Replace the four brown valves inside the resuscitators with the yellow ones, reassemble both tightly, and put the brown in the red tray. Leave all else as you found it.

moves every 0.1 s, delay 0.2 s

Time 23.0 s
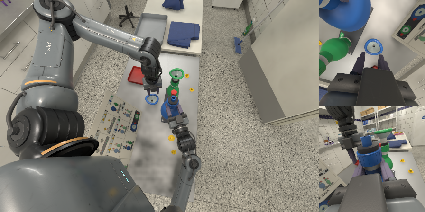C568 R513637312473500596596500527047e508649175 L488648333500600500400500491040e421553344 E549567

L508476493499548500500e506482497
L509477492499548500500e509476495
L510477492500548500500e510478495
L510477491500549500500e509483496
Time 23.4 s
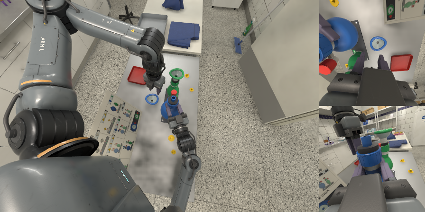C568 R513637312473500596596500527047e508649175 L492636330500600500420500560040e423547343 E549567

L511477490500549500500e509485496
L511478489500548500500e511484495
L512479489500548500500e512475491
L514479488500548500500e514473489
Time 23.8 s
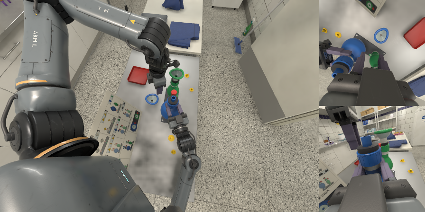C568 R513637312473500596596500527047e508649175 L496626326500600500482500598040e427538341 E549567

L515479486500548500500e514478490
L515480485500547500500e515482491
L517481484500547500500e517483491
L519483482499546500500e519484490
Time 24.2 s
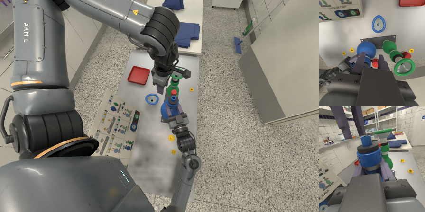C568 R513637312473500596596500527047e508649175 L502617320500600500553499585040e433527337 E549567

L519486482499543501500
L516495484500536500500
L513505487500529500500
L507515492500521500500
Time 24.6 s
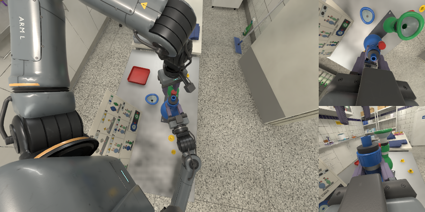C568 R513637312473500596596500527047e508649175 L510609313500600500595500532040e441520333 E549567

L504521497500514500500
L501521499500507500500
L500516500
L500511500
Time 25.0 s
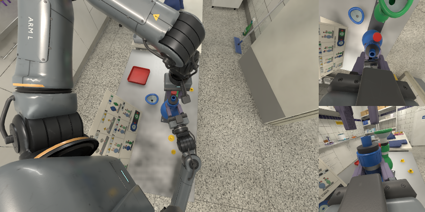C568 R513637312473500596596500527047e508649175 L514616309500600500600500497040e448522333 E549567

L500507500
hold
L500501500
hold
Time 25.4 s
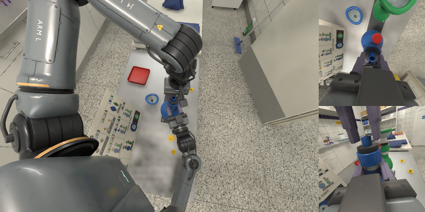C568 R513637312473500596596500527047e508649175 L514620309500600500600500496040e449524334 E549567

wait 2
L500501501500500500490
L500502501500500500460
L501502500
hold
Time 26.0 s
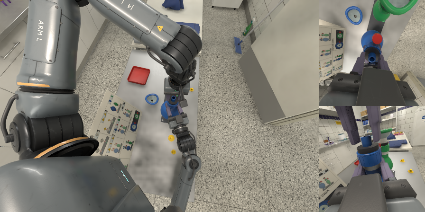C568 R513637312473500596596500527047e508649175 L514621309500600500600500496040e449524334 E549567

L500500500
hold
hold
L500500500500497500500
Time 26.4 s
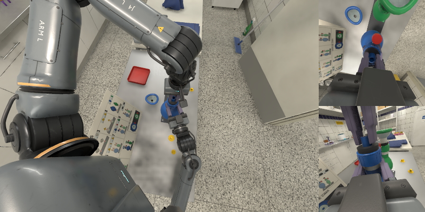C568 R513637312473500596596500527047e508649175 L514621309500600500600500496021e449524334 E549567

L500500500500477500500
L500500500500456500500
L500500500500447500500
L500500500500446500500
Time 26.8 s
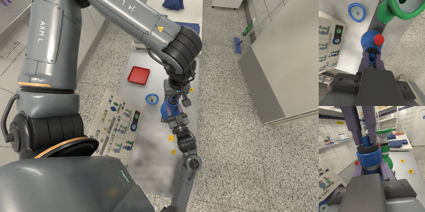C568 R513637312472500596596500528047e508650175 L514621309500600500598500519021e449525335 E549567

L500500500500446500500
L500500500500446500500e500504502
L500500500500446500500
L500500500500446500500e500497499
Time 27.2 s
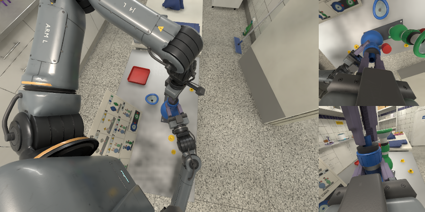C568 R513637312473500596596500527047e508649175 L514621309500600500544500590021e449529337 E549567

L500500500500446500500e500493497
L500500500501446500500
L500500500501446500500
L500500500500446500500e499504502
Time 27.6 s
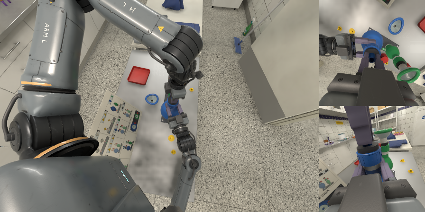C568 R513637312473500596596500527047e508649175 L514621309500600500474500596021e449528336 E549567

L500500501500446500500e500494497
L500500500501446500500e500493497
L500500500501446500500
L500500500500446500500e500504502
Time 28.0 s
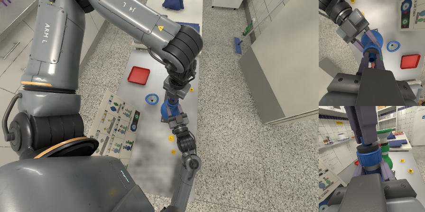C568 R513637312473500596596500527047e508650175 L514621309500600500411500547021e449529336 E549567

L500500501500446500500e500501501
L500500500500446500500e501494497
L500500500500446500500
L500500500500446500500e500502500
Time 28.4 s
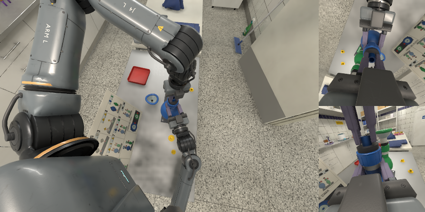C568 R513637312473500596596500527047e508650175 L514621309500600500406500467021e449529337 E549567

L500500500500446500500
L500500500500446500500e500502501
L500500500500446500500e501494497
L500500500500450500510
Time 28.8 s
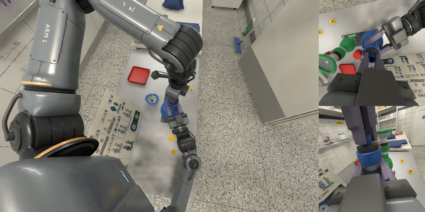C568 R513637312473500596596500527047e508650175 L514621309500600500460500409021e449529337 E549567

L500500500500469500500
L500500500500489500500
hold
hold
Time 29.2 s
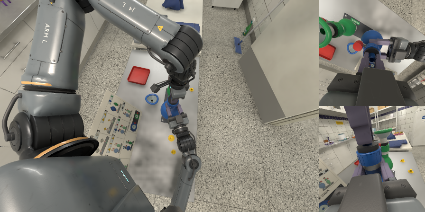C568 R513637312473500596596500527047e508649175 L514621309500600500517500401021e449529337 E549567

hold
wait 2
L500500500500523500500e500495497
L500500500500546500500
L500500500500553500500
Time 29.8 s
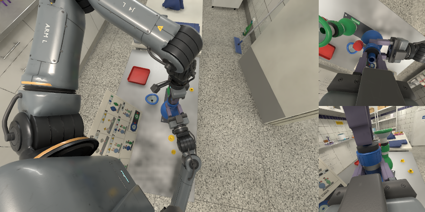C568 R513637312473500596596500527047e508649175 L514621309500600500517500401031e449529337 E549567

L500500500500553500500e501492496
L500500500500554500500
L500500500500554500500
L500500500500554500500e501493496
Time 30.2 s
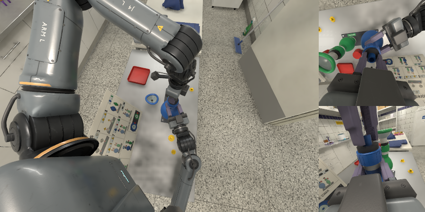C568 R513637312473500596596500527047e508649175 L514621309500600500446500416031e449526335 E549567

L500499500501554500500
L500500500501554500500
L500500500500554500500e501493495
L500500500500554500500
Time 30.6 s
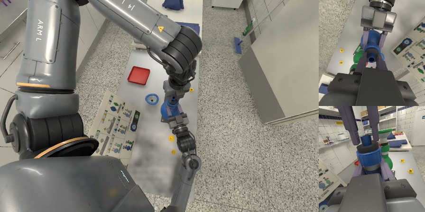C568 R513637312473500596596500527047e508650175 L514621309500600500400500493031e450523333 E549567

L500500500500554500500
L500500500500554500500e499503502
L500500500500554500500
L500500501500553500500
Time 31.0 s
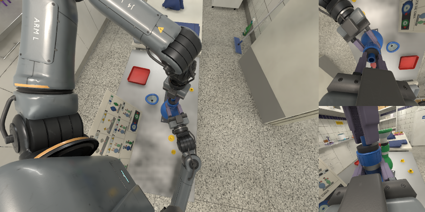C568 R513637312473500596596500527047e508649175 L514621309500600500420500560031e450521332 E549567

L500500500500553500500
L500500500500554500500e500502501
L500500500500554500500
L500500500500554500500
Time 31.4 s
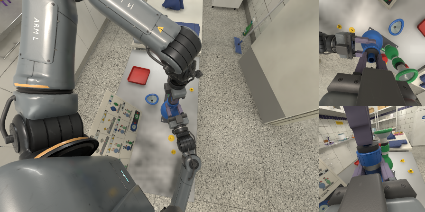C568 R513637312473500596596500527047e508649175 L514621309500600500489500599031e449521332 E549567

L500500500500554500500
L500500500500554500500e500503501
L500500500500554500500
L500500500500554500500
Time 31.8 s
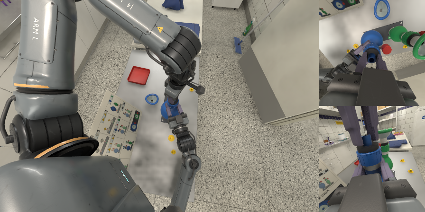C568 R513637312473500596596500527047e508650175 L514621309500600500573500568031e449521332 E549567

L500500500500550500500
L501500500500531500500
L500500500500511500500
hold
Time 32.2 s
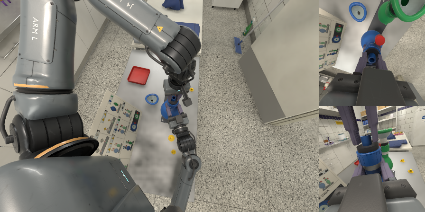C568 R513637312473500596596500527047e508649175 L514621309501600500600499506031e449520332 E549567

L500500500500500500470
hold
hold
hold
hold
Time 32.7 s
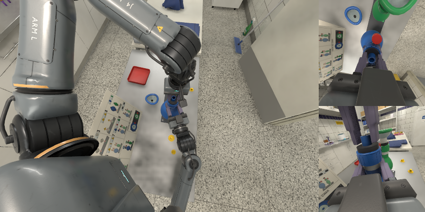C568 R513637312473500596596500527047e508649175 L514621309501600500600499496031e449520332 E549567

hold
L500500500500496500500
L500500500500477500500
L500500500500457500500e500504502
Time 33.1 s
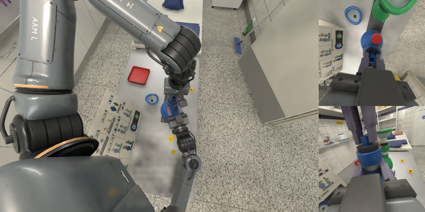C568 R513637312473500596596500527047e508649175 L514621309501600500600499496021e449520332 E549567

L500500500500448500500
L500500500500446500500
L500500500500446500500e500506504
L500500500500446500500
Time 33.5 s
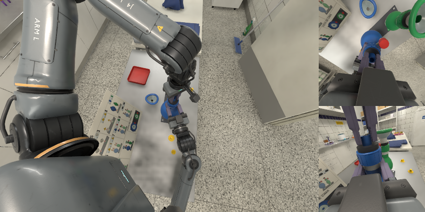C568 R513636312473500596596500527047e508649175 L514620309500600500576500565021e449523333 E549567

L500500500500446500500
L500500500500446500500e500505503
L500500500500446500500
L500500500500446500500
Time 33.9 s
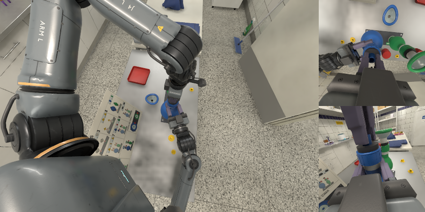C568 R513637312473500596596500527047e508649175 L514621309500600500514500599021e449525335 E549567

L500500500500446500500e500505503
L500500500500446500500
L500500500500446500500
L500500500500446500500e500505502
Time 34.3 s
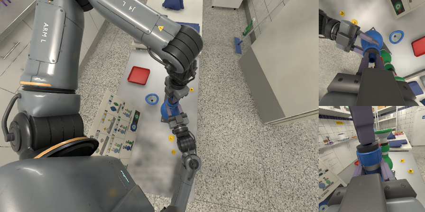C568 R513637312473500596596500527047e508649175 L514621309500600500430500571021e449528336 E549567

L500500500500446500500e500496498
L500500500500447500500e500493497
L500500500500447500500
L500500500501446500500e500504502
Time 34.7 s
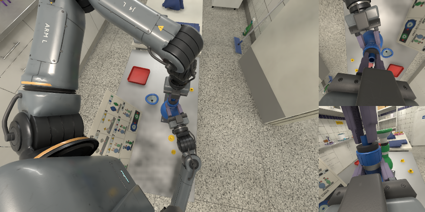C568 R513637312473500596596500527047e508650175 L514621309500600500400500507021e449529336 E549567

L500500500501446500500
L500500500500446500500e499495498
L500500501500446500500e499493497
L500500500500446500500
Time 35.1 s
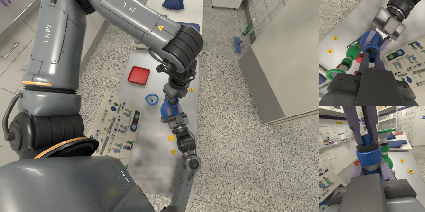C568 R513637312473500596596500527047e508649175 L514620309500600500434500425021e449528336 E549567

L500500500500446500500e500504502
L500500500500450500510
L499500500500469500500
L500500500500489500500
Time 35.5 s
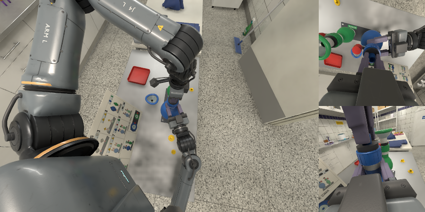C568 R513637312473500596596500527047e508649175 L514621309500600499507499400021e449529337 E549567

hold
hold
hold
hold
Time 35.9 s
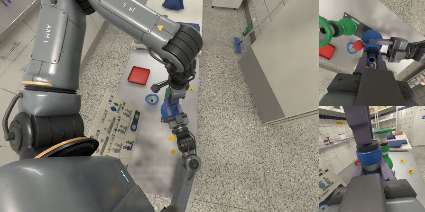C568 R513637312473500596596500527047e508649175 L514621309500600499517499401031e449530337 E549567

hold
L500500500500522500500
L500500500500545500500e501494496
L500500500500553500500
L500500500500554500500
L500500500500554500500e501493496
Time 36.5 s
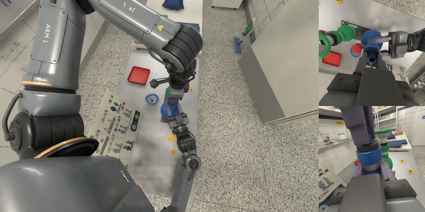C568 R513637312473500596596500527047e508650175 L514620309500600500474500404031e449528336 E549567

L500500500500554500500
L500500500500554500500
L500500500500554500500e500493497
L500500500500554500500
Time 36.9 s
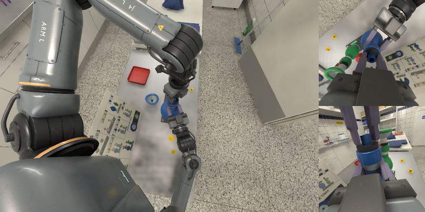C568 R513637312473500596596500527047e508649175 L514620309500600500417500445031e449526335 E549567

L500499500500554500500e500492496
L500500500500554500500
L500500500500554499500e500492495
L500500500500554499500
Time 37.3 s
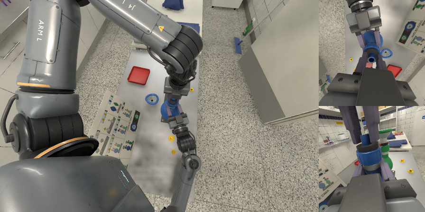C568 R513637312473500596596500527047e508649175 L514620309499600500403499523031e449523334 E549567

L500500500500554500500
L500500500500553500500
L501499500500553500500e499503502
L500500500500554500500
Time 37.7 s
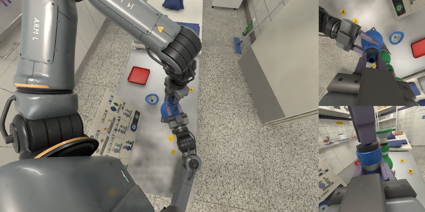C568 R513637312473500596596500527047e508649175 L514621309500600500451500587031e450521332 E549567

L500500500500554500500
L500500500500554500500
L500500500500554500500e499502501
L500500500500554500500
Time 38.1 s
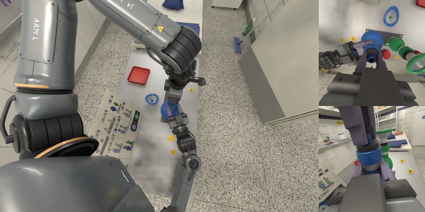C568 R513637312473500596596500527047e508649175 L514620309500600500540500592031e449520332 E549567

L500500500500554500500
L500500500500554500500e500500500
L500500500500550500500e500504503
L500500500500531500500
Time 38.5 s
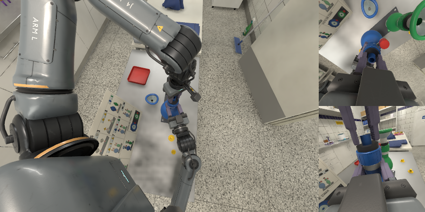C568 R513637312473500596596500527047e508649175 L514620309500600500590500543031e449520332 E549567

L500500500500511500500
hold
L500500500500500500470
hold
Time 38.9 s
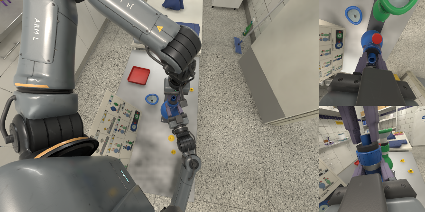C568 R513637312473500596596500527047e508649175 L514621309501600500600499496031e449521333 E549567

hold
hold
hold
hold
L500500500500496500500
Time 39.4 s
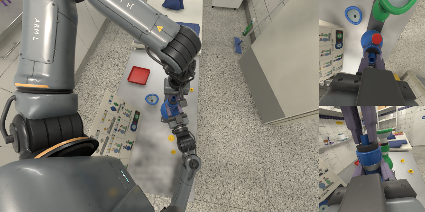C568 R513637312473500596596500527047e508649175 L514621309501600500600499496021e449521333 E549567

L500500500500477500500
L500500500500457500500
L500500500500448500500
L500500500500446500500e500505502
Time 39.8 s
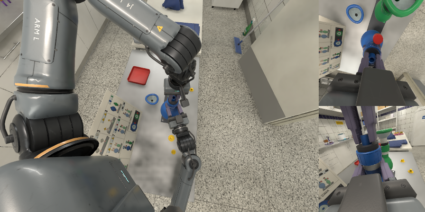C568 R513637312473500596596500527047e508649175 L514621309501600500599499511021e449522333 E549567

L500500500500446500500
L500500500500446500500
L500500500500446500500e500505503
L500500500500446500500
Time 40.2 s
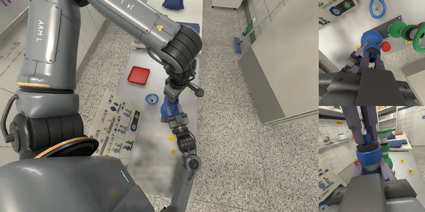C568 R513636312473500596596500527047e508649175 L514620309500600500561499579021e449525334 E549567

L500500500500446500500
L500500500500446500500e500505503
L500500500500446500500
L500500500500446500500e500501501
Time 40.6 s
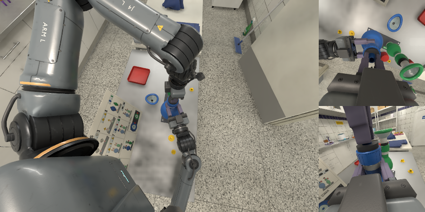C568 R513636312473500596596500527047e508649175 L514620309500600500474500597021e449528336 E549567

L500500500500446500500e500494497
L500500500500446500500
L500500500500446500500e500502501
L500500500500447500500
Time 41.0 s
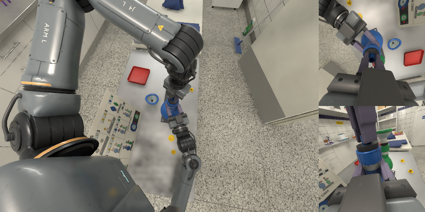C568 R513637312473500596596500527047e508649175 L514620309500600500417500555021e449528336 E549567

L500500500500446500500e500498499
L500500500500446500500e500493497
L500500500500446500500
L500500500500446500500e500504502
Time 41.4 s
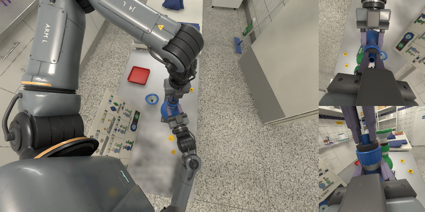C568 R513637312473500596596500527047e508649175 L514620309500600500403500477021e449528336 E549567

L500500500500446500500
L500500500500446500500e500499499
L500500500500446500500e500493496
L500500500500450500510
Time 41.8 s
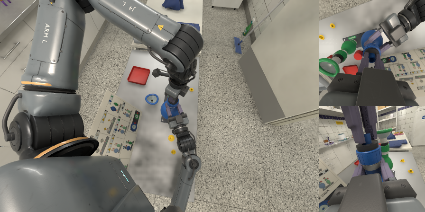C568 R513637312473500596596500527047e508649175 L514620309500600500450499413021e449529337 E549567

L500500500501469500500
L500500500500489500500
hold
hold
